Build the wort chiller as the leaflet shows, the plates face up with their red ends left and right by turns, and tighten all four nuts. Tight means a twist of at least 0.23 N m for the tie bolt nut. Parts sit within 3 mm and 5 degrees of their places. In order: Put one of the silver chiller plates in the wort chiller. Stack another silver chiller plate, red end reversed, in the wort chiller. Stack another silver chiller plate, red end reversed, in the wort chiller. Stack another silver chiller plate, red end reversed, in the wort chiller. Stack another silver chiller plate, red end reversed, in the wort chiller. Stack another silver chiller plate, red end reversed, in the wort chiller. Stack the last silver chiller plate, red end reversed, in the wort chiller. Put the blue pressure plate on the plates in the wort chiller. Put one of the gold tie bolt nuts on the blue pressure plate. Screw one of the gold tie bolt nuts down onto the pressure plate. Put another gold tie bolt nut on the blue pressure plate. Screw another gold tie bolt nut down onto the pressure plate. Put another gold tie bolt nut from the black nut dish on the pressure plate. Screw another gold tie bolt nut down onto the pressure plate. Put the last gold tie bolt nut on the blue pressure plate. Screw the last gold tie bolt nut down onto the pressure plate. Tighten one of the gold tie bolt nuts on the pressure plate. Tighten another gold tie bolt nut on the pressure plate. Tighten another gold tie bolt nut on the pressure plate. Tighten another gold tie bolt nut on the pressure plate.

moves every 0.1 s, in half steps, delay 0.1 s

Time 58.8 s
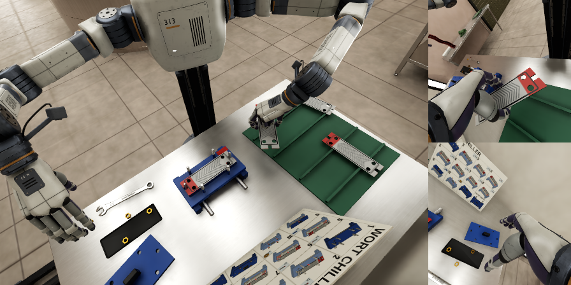C555 R413615289500600500560500420096t515488623i521606624m504606625r487607622l472604602e349594368 L525656370500600500600500493054t515489624i524420626m507420625r490458556l478459551e596593433

L393500427500554500500r500498499e412508356
L393500427497554501500e398508366
L392500425497554501500
L394502426500554500500
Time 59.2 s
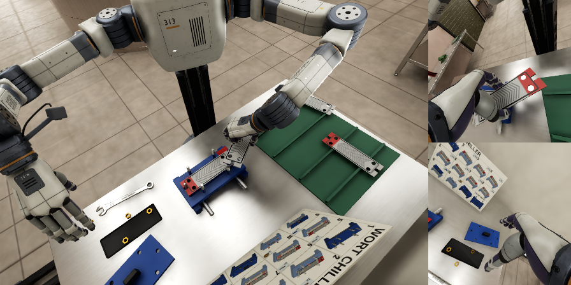C555 R413615289500600500560500420096t515488623i521606624m504606625r487607622l472604602e349594368 L503656355500600500590500455054t515489624i524420626m507420625r490457555l478458551e579594403

L397502429500552500500
L403502435498548499500e358508420
L421500447498540499500e372500442
L443498463498530499500e400498463
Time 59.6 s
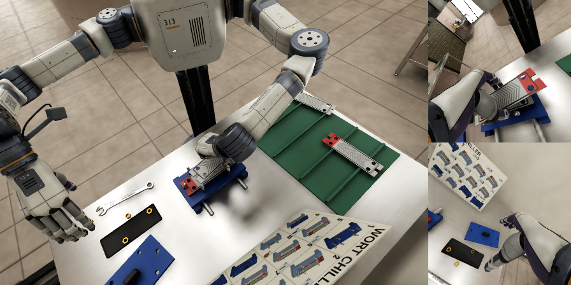C555 R413615289500600500560500420096t515488623i521606624m504606625r487607622l472604602e349594368 L483657341500600501568501427054t515489624i524420626m507420625r490457555l478458551e551597382

L467498479498518499500
L487500489
hold
hold
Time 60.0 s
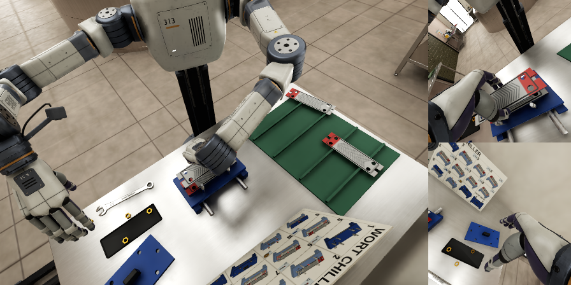C555 R413615289500600500560500420096t515488623i521606624m504606625r487607622l472604602e349594368 L476656336500600500560500420054t515489624i524420626m507420625r490457555l478458551e536597377

hold
L499518502
L497538503
L499554504
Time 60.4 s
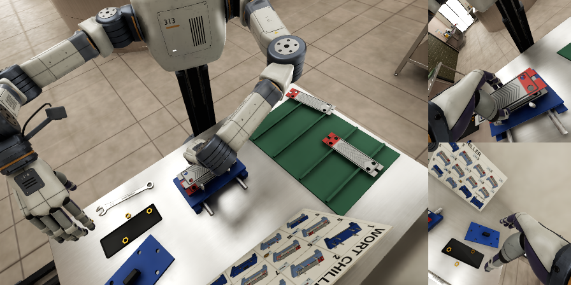C555 R413615289500600500560500420096t515488623i521606624m504606625r487607622l472604602e349594368 L476659337500600500560500420054t515489624i524420626m507420625r490457555l478458551e536598377

L499554502
L500548500
L500536500e492512499
L500518500
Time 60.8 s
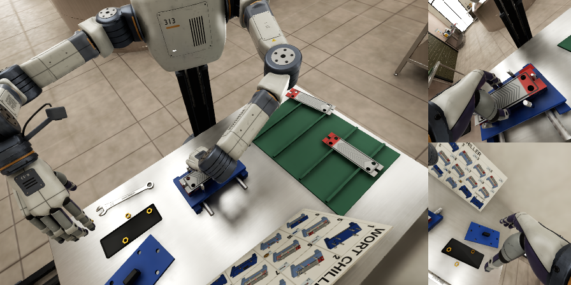C555 R413615289500600500560500420096t515488623i521606624m504606625r487607622l472604602e349594368 L476669337500600500560500420054t515489624i524420626m507420625r490457555l478458551e534604378

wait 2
Lt500493500i499503500m500504500
Lt500498500i500501500m500501500
Lt500501500i500499500m500499500
Lt500503500i500497500m500497500
Lt500505500i500495500m500495500
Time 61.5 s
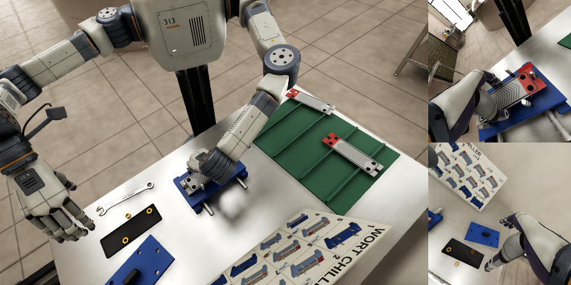C555 R413615289500600500560500420096t515488623i521606624m504606625r487607622l472604602e349594368 L476670337500600500560500420056t515490624i524419626m507419626r490457555l478458551e534605378

Lt500507500i500492500m500492500r500502504l501502504
Lt500504500l500501503
Li500497500r500502507l501502506
Lr500500504l500500503
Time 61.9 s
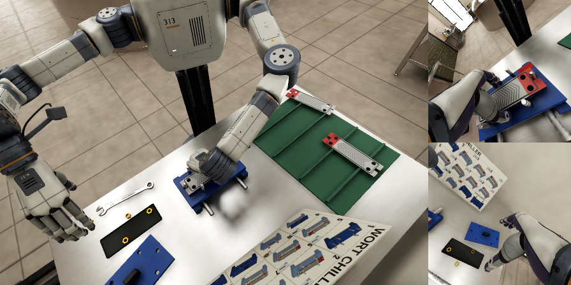C555 R413615289500600500560500420096t515488623i521606624m504606625r487607622l472604602e349594368 L476670337500600500560500420070t515496625i524411626m507411626r490458559l478460554e534605378

Lr500500502l500500503
L500494500r500500502l500500502
L500470500l501501503
L506444500500498500500r500500502l501500501
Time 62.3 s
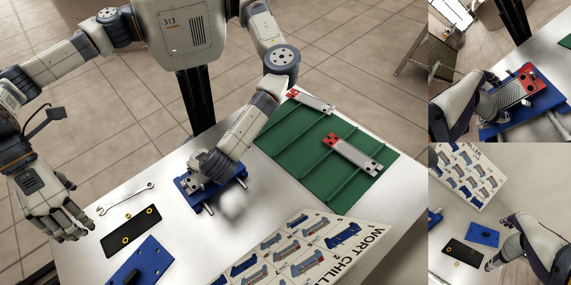C555 R413615289500600500560500420096t515488623i521606624m504606625r487607622l472604602e349594368 L476670337500600500560500420070t515496624i524411626m507410626r490459563l478460558e534604378

L536428505500488500500r500500502l501500501
L574430511500474500500e594458526
L618456517500458500500r500501501e629468548
L647486520502446501500e643484572
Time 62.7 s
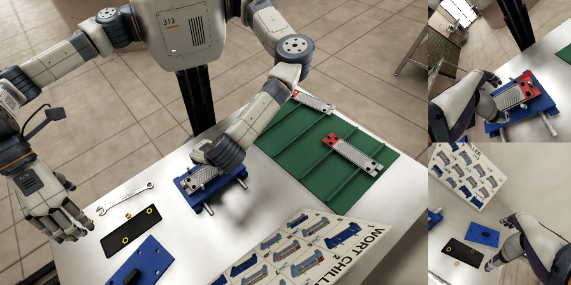C555 R412615289500600500560500420096t515488623i521606624m504606625r487607622l472604602e349594368 L483657338501600499566499425070t515496624i524411626m507410626r490459565l479461559e545598380

L659506522501442503500e641500590
L659512522499442502500e627500600
Re501496498 L656518523500442500500e608506602
L655522523502442501500e589504600
